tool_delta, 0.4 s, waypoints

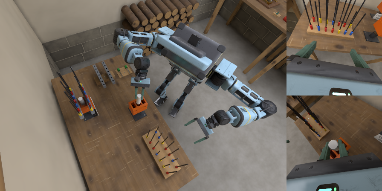R 33 863 442, -4 74 -67, -100 0 6, 26. L 374 981 256, -75 57 -32, -39 0 92, 110. Base. Camera 1876, 6 88 47, 100 -7 0

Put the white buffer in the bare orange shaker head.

R493501504500515500474 L500500500 B500500500
